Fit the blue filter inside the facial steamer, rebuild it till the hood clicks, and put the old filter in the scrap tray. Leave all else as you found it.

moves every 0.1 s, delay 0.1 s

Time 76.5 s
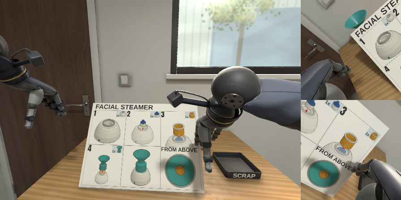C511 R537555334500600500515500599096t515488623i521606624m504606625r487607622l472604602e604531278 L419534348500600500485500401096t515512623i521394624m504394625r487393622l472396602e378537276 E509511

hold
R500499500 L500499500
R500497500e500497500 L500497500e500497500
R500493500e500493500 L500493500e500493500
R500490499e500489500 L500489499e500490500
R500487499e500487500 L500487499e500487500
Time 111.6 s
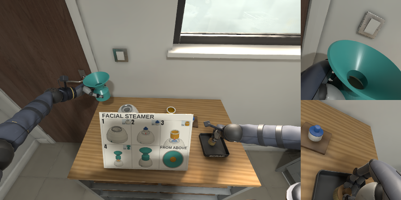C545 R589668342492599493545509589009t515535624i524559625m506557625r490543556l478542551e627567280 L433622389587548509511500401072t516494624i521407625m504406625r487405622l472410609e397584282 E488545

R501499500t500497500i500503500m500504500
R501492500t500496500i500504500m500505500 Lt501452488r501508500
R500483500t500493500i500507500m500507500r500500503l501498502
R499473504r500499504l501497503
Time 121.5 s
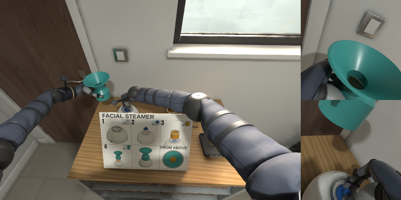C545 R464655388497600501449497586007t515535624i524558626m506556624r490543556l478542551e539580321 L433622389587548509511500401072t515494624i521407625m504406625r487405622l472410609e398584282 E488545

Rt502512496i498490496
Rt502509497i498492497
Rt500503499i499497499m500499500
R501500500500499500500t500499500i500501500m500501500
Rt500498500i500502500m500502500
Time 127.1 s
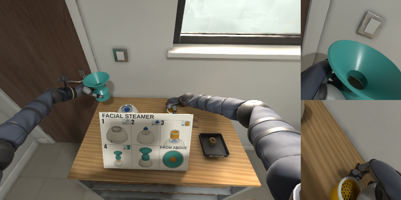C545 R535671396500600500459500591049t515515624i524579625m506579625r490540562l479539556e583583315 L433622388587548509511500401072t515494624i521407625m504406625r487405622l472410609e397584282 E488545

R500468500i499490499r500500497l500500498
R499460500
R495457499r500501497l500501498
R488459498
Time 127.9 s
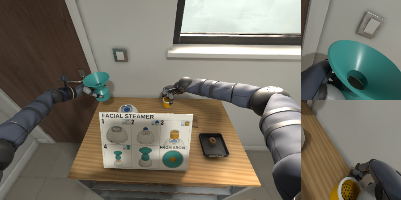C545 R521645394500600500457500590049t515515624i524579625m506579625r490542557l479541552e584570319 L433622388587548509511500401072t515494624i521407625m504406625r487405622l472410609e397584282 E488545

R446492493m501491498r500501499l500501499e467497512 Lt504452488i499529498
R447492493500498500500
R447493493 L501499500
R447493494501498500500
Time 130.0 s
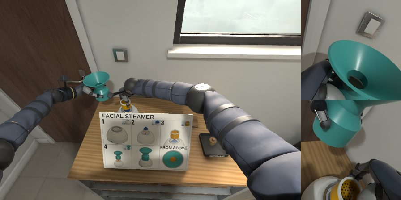C545 R463643388500600501450500586049t515515624i524579625m507579625r490543556l478542551e541573324 L433622389587548509511500401072t515494624i520407625m504406625r487405621l472410609e398584282 E488545

hold
hold
R500506500
R500512500
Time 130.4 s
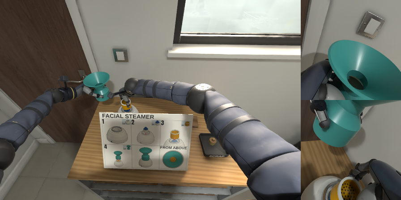C545 R463643388500600501450500586049t515515624i524579625m507579625r490543556l478542551e540574323 L433622389587548509511500401072t515494624i520407625m504406625r488405621l472410609e398584282 E488545

R500514499
R500511500
R500510500
R500509500 L500499499
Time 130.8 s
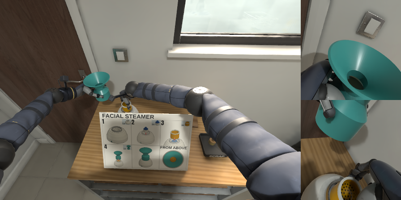C545 R463649388500600500449500586049t515515624i524579625m507579625r490543556l478542551e539576322 L433622389587548509511500401072t515494624i520407625m504406625r488405621l472410609e398584282 E488545

hold
R500501500
hold
hold
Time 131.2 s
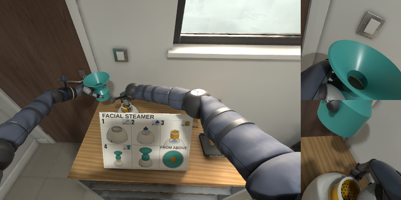C545 R463651388500600501450500586049t516515624i524579625m507579625r490543556l478542551e538577322 L433622389587548509511500401072t515494624i520407625m504406625r488405621l472410609e398584282 E488545

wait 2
R500500500
R499500500 L499500500
Lt503452488i500529498r500509501
R499500499
hold
Rt500513498i499492499m500493499
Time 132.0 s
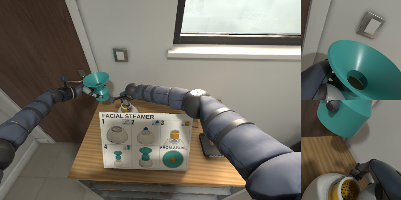C545 R463651388500600501450500586049t516515624i524579625m507579625r490543556l478542551e538577322 L433622389587548509511500401072t515494624i521407625m504405625r487405622l472410609e398584282 E488545

R500500500499499500500t500504500i500497500m500498500
Rt500499500i500501500m500501500
Rt500498500i500502500m500502500
Rt500498500i500504500m500504500
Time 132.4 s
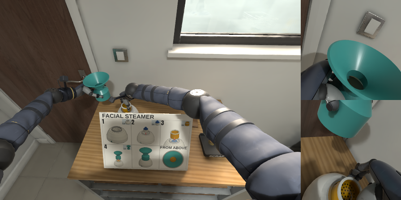C545 R463651388500600500449500586053t515512624i524580625m507580625r490543556l478542551e537577322 L433622389587548509511500401072t515494624i521407625m504405625r487405622l472410609e398584282 E488545

Rt500497500i500504500m500504500
R500499500t500489500i500511500m500511500r500500503l501498502
R500491500t500488500i500512500m500511500r500499504l500499503
R501481500r500498507l501498505 L501499500
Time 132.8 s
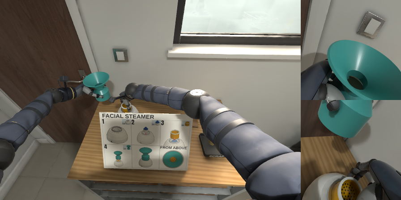C545 R463650388500600500449500586073t515503624i524591626m507591625r490542559l478541553e538577322 L433622389587548509511500401072t515494624i521407625m504405625r487405622l472410609e398584282 E488545

R503471500r500499504l500499503
R507466500500501500500r500501503l501498503
R520471503500505500500r500500502l501499503
R535481506500510500500 L502500499
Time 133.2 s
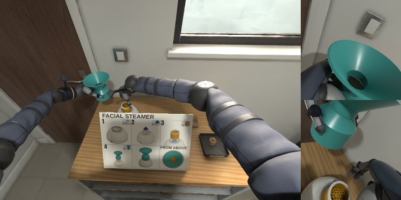C545 R467637388500600500452500587080t515499624i524594625m507594625r490542563l479539557e545569325 L433622389587548509510500401072t515494624i521407625m504405625r487405622l472410609e398584282 E488545

R545491509500512500500r500500502l500500502 L508503499500499500500
R549497509500513500500r500500502 L516507499
R550500509499513500500r500499501 L525511499500498500500e500505497
R549499509499513500500r500499501 L533514498500496500500
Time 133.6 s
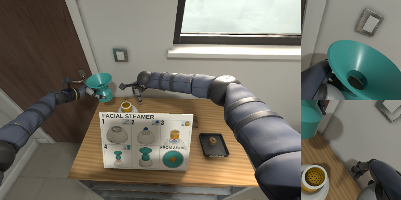C545 R487635392500600500469500595080t515499624i524594625m507594625r490541566l479539559e561567326 L439625388587548511512500401072t515494624i521407625m504405625r487405622l472410609e398586281 E488545

R545498508500512500500 L538517498500496500500
R538498506500510500500 L540518497500496500500
R528499505500507500500 L538516497500496500500
R519500504500505500500 L533513498500496500500
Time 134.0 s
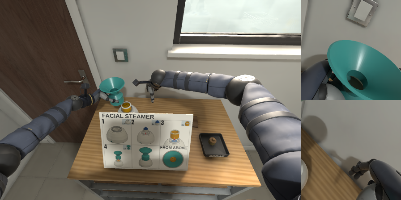C545 R503634395499600500484500599080t515499624i524594625m507594625r490540566l479539559e571566324 L456632388586548516518500402072t515494624i521407625m504405625r487405622l472410609e400590281 E488545

R509500502 L524510499500497500500t504452488i499529498r501509500
L516506499500498500500
L508502499
R500499499 L503500500
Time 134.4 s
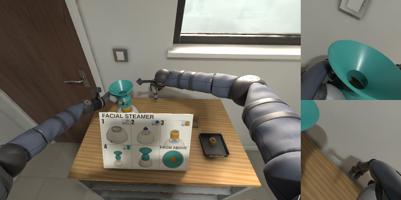C545 R506634395499600500486500599080t515499624i524594625m507594625r490540566l479539559e573566324 L464635387585548519521500402072t516494624i521407625m504406625r487405621l472410609e403591282 E488545

hold
hold
R500500500 L502507499501500502500
L503514498501500504500
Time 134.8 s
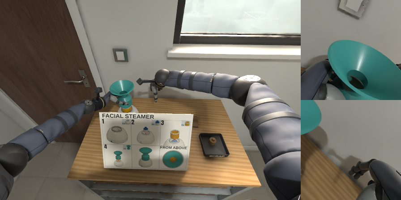C545 R506634395499600500486500599080t515499624i524594625m507594625r490540566l479539559e573565324 L464635388585549519521500402072t516494624i521407625m504406625r487405621l472410609e403591282 E488545

L503518498
L501518500
L501518500e511510500
L500514500t501452488e509507500
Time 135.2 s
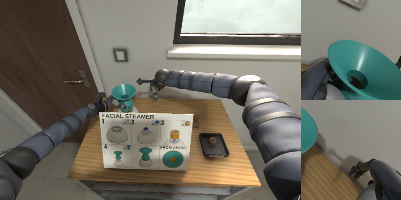C545 R506634395500600500486500599080t515499624i524594625m507594625r490540566l479539559e573565324 L465644387584551519521501402072t516494624i521407625m504406625r487405621l472410609e407596282 E488545

R499500500 L499511500
L499510499
L500508499
L500507499
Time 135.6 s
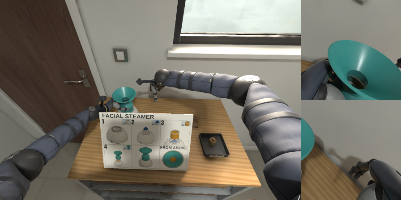C545 R506634395500600500486500599080t515499624i524594625m507594625r490540566l479539559e573566324 L465648387584551519521502402072t516494624i521407625m504406625r487405621l472410609e411599281 E488545

hold
hold
R501499499
hold
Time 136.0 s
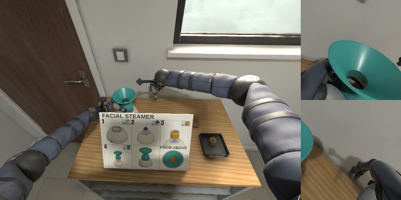C545 R506634395500600500486500599080t515499624i524594625m507594625r490540566l479539559e573566324 L464649387584551519522502402072t515494624i521407625m504405625r487405621l472410609e411600281 E488545

L501501499
L501505500
R500500500 L501509500
L501512499
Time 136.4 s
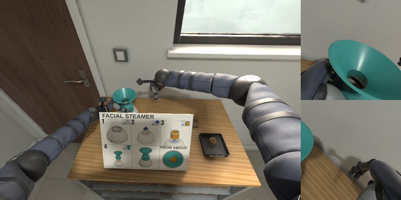C545 R506634396500600500486499599080t515499624i524594625m507594625r490540566l479539559e573566324 L464650388584551519521502402072t517493624i521407625m504406625r488405621l472410609e413600282 E488545

L501515499
L501518499499500501500
L502519499t501452488i499529498m499515499r499508501
hold
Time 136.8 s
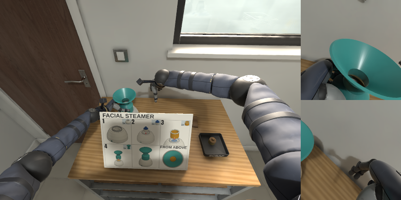C545 R506634396500600501486499599080t515499624i524594625m507594625r490540566l479539559e573566325 L464651389584550520521503402072t520493624i522407625m506406625r489406621l472410609e415602283 E488545

hold
L503511499
L503505499
L503501500
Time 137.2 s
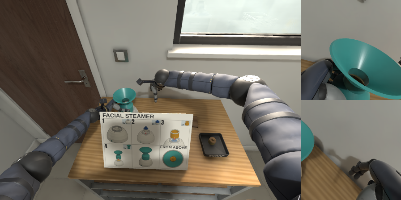C545 R506634396500600500486499599080t515499624i524594625m507594625r490540566l479539559e573566325 L464650388584551520521503402072t520493624i522406625m505405625r488405622l472410609e414601282 E488545

L503498500
L502497500
L502497500t502452488r501507500
L501497499
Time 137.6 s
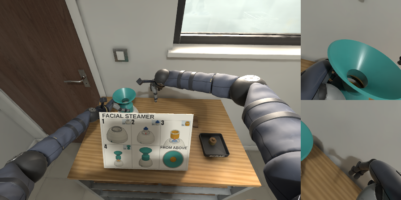C545 R506634395500600500486500599080t515499624i524594625m507594625r490540566l479539559e573565324 L464650387583552519521502402072t518493624i521406625m504405625r487405622l472410609e412600281 E488545

R500499499
hold
hold
L501498500t503463493i500522500m500512499r501506501
R500500499 L501499500t501487500i500507501m500504500r500502500
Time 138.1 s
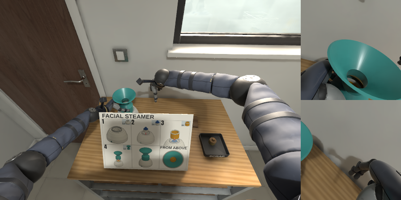C545 R506634395500600500486500599080t515499624i524594625m507594625r490540566l479539559e573565324 L464650387583552519521502402072t517493624i521406625m504405625r487405621l472410609e412600281 E488545

L501500499500499500500t500501500i500499500m500499500r500499500l500499500
Lt500502500i500498500m500498500r500498500
Lt500503500i500497500m500497500r500497500l500497499
L499499499t500503499i500497500m500496500r500496500l500496498
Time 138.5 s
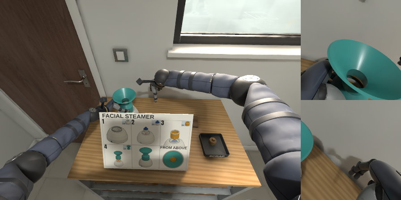C545 R506634395500600500486500599080t515499624i524594625m507594625r490540566l479539559e573565324 L464650387583552520522502402079t517496624i521403625m504402625r486402621l472409608e412600281 E488545

L491498498t499515499i500493500m500492500r501491500l500490496
R501500500 L481497496500501500500t499517499l500488494
R500500500 L472496494t499513499i500495499l500492496
L467494492t499504499l500496498
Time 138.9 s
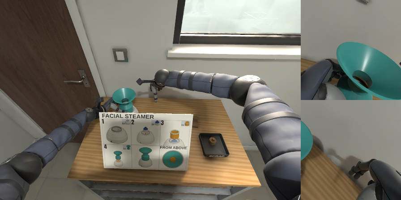C545 R506634395499600500486500599080t515499624i524594625m507594625r490540566l479539559e573566324 L458648385584552519521502402096t516513623i521396625m504394625r487393621l472397603e407600279 E488545

L463492491e476493489
L460489491
L460488491
L463490491
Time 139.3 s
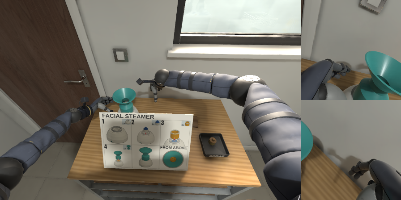C545 R506634395499600500486500599080t515499624i524594625m507594625r490540566l479539559e573566324 L441644382583552519521502402096t515513623i521394624m504394625r487393621l472396602e397597274 E488545

L471492493
L480494495
L490497497
hold
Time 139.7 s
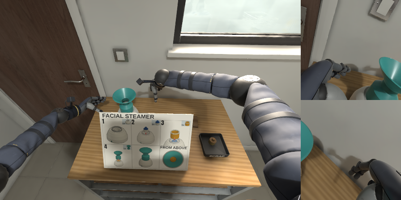C545 R506634395500600500486500599080t515499624i524594625m507594625r490540566l479539559e573566324 L432642380583552519521502402096t515513623i521394624m504394625r487393621l472396602e394596271 E488545

hold
L499500500
L499500500
hold
hold
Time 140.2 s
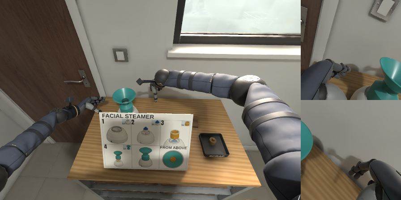C545 R506634395500600500486500599080t515499624i524594625m507594625r490540566l479539559e573566324 L431642379584552519521502402096t515513623i521394624m504394625r487393621l472396602e393596271 E488545

hold
hold
hold
L501500500
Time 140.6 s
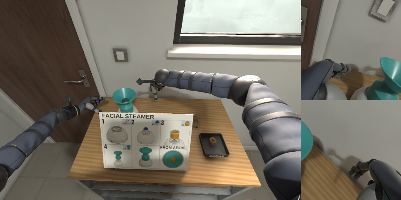C545 R506634395500600500486500599080t515499624i524594625m507594625r490540566l479539559e573566324 L431642379584552519521502402096t515513623i521394624m504394625r487393621l472396602e393596271 E488545

hold
hold
hold
hold
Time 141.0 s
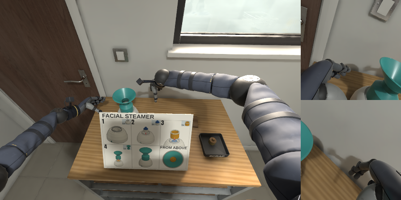C545 R506634395500600500486500599080t515499624i524594625m507594625r490540566l479539559e573566324 L432642380584552519521502402096t515513623i521394624m504394625r487393621l472396602e393596271 E488545

done
